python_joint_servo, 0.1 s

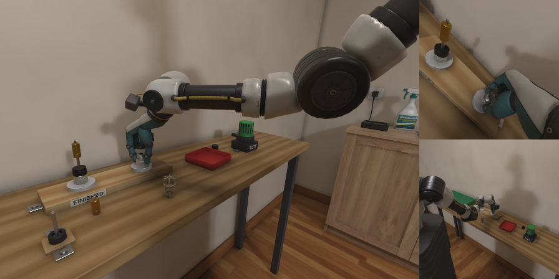R joints 29 20 56 5 -52 21, 573 -461 848, 0 0 -100, 89 -46 0, 10, tips 10 29 125, 20 64 126, 6 44 70, -10 42 62, -21 41 56. Torso joints 438. Base. Camera 358 55 1068, 5 -96 -28, -100 -6 4
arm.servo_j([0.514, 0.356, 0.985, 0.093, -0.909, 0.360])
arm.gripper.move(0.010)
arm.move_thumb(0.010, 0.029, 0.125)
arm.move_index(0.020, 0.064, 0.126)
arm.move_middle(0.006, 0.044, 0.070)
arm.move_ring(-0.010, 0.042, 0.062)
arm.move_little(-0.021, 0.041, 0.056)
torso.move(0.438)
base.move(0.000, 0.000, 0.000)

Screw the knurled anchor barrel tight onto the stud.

arm.servo_j([0.513, 0.355, 0.989, 0.092, -0.912, 0.362])
arm.gripper.move(0.000)
arm.move_thumb(0.017, 0.037, 0.122)
arm.move_index(0.017, 0.057, 0.123)
arm.move_middle(0.006, 0.044, 0.069)
